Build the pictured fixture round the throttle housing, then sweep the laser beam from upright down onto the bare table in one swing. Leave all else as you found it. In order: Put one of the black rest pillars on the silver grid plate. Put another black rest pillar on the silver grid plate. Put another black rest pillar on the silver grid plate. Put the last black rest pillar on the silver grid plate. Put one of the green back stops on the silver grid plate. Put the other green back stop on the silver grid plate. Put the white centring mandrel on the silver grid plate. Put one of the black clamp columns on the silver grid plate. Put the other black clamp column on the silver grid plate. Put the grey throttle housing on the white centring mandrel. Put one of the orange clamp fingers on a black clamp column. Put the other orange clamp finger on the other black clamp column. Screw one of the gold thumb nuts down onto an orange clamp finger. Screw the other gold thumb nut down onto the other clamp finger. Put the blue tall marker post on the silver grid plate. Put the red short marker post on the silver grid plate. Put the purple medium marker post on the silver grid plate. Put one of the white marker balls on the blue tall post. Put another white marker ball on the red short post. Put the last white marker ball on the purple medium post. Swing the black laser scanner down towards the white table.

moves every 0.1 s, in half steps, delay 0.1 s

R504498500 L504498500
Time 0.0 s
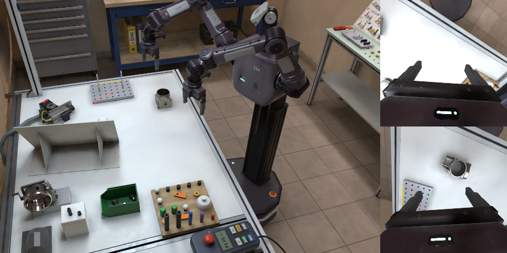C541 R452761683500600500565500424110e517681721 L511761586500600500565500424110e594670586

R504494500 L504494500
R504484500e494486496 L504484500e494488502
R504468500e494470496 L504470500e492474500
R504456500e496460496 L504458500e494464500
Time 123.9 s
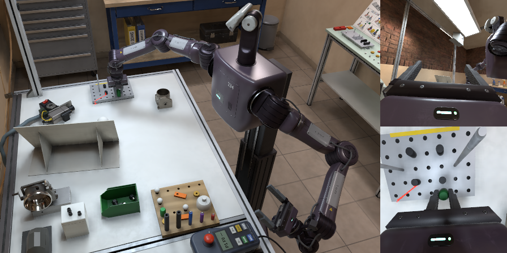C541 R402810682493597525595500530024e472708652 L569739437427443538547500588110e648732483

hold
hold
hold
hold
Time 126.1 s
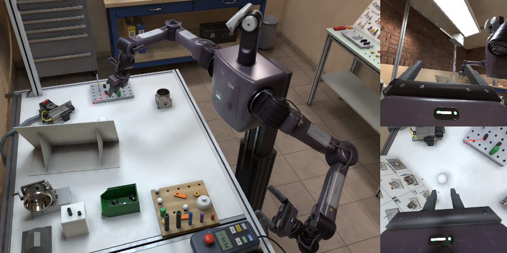C541 R410763611458591505547517586035e485699665 L569739437427443538547500588110e648732483

R528436379485464521500
R530438380485466519504
R536444380487464515500e479482481
R542454378491462509500e468472470
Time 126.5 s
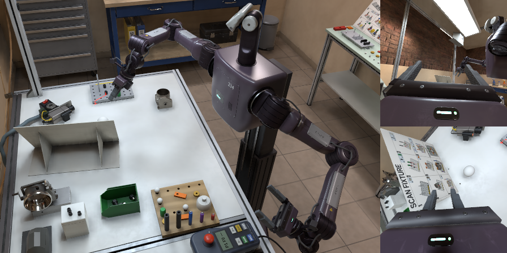C541 R416749585446583483519532593035e483698664 L569739437427443538547500588110e648732483

R548470375500462506500
R552486375508462502500
R554502377514460497500
R556512381518462495500e434456396
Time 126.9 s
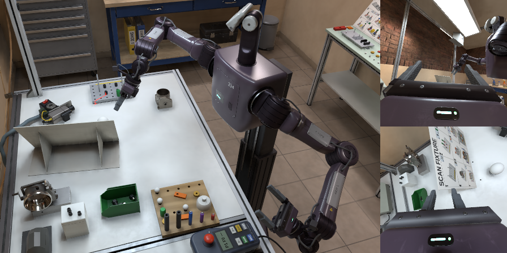C541 R427744557451582470490530595039e473691653 L569739437427443538547500588110e648732483

R559524385522462495500e441454380
R559536391524462496500e454452369
R558554399526464498500e465466362
R558562405526464500500e475488358
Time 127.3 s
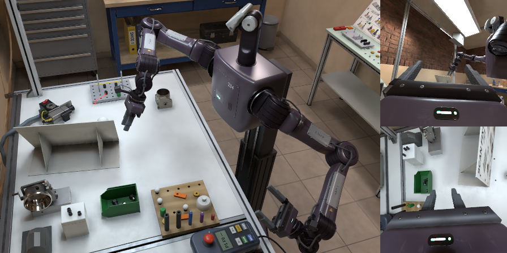C541 R439751532462589473464513592039e460681627 L569739437427443538547500588110e648732483

R560568406522464499500e484508367
R558570407514466499500e493520381
R560570408504466500500e500528400
R562568408498464502500e506538410
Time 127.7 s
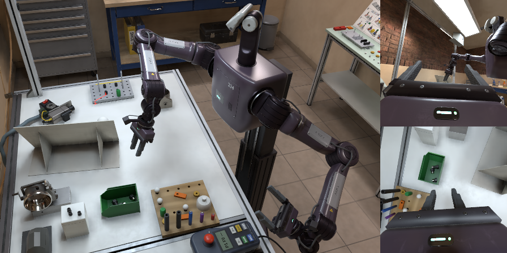C541 R454768507470592476438500579039e457683593 L569739437427443538547500588110e648731483

R564568408496464504500e509550416
R566568408496464502500
R568568408496464502500
R568566410496464502500
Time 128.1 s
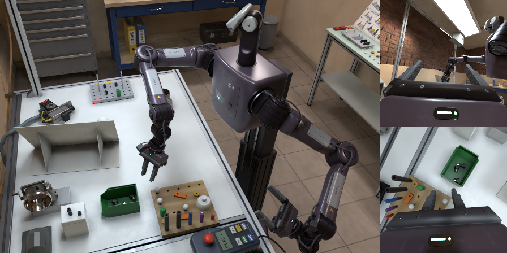C541 R468784487476592467419500559039e460693574 L569739437427443538547500588110e648732484

R563560420496468502500
R554552433496472502500
R537540456496480500500
R519528477496488500500
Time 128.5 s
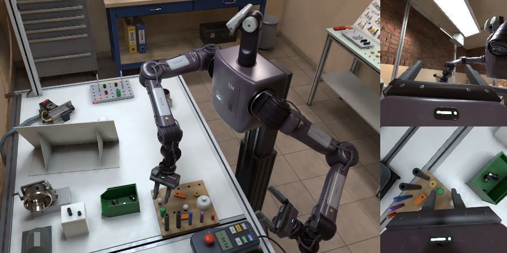C541 R480795472482591462409500542039e466700563 L569739437427443538547500588110e648732484

R506524494
R502520500
R500510502
R500502502
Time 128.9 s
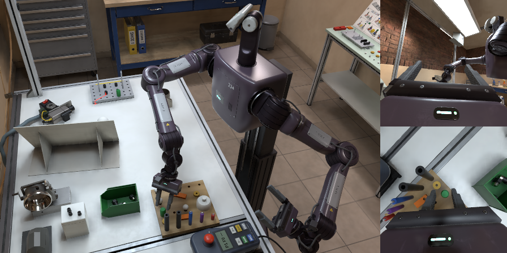C541 R481800470484591461408500539039e468704561 L569739437427443538547500588110e648732484

hold
hold
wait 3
R500500506
hold
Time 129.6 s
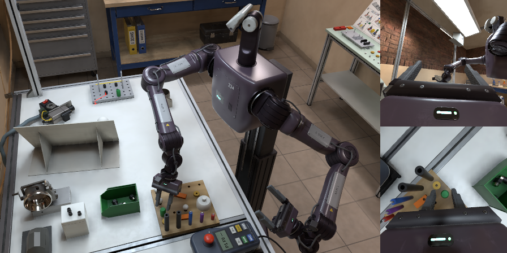C541 R481800470484590461408500539039e468704561 L569739437427443538547500588110e648732484

hold
hold
R500518504
R500540506502498500500
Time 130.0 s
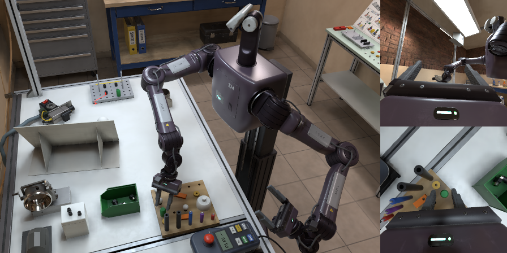C541 R481801470484590460408500539039e468704561 L569739437427443538547500588110e648732484

R500548506
R500540502
R502524504
hold
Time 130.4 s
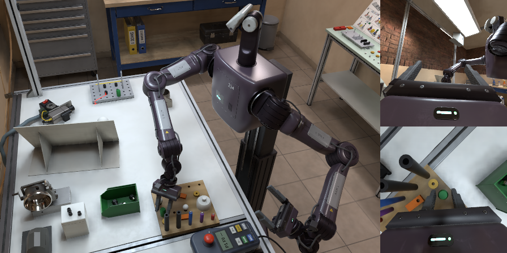C541 R481811471484591462407500538039e469710560 L569739437427443538547500588110e648732484

hold
hold
R500498502500500500477
hold
hold
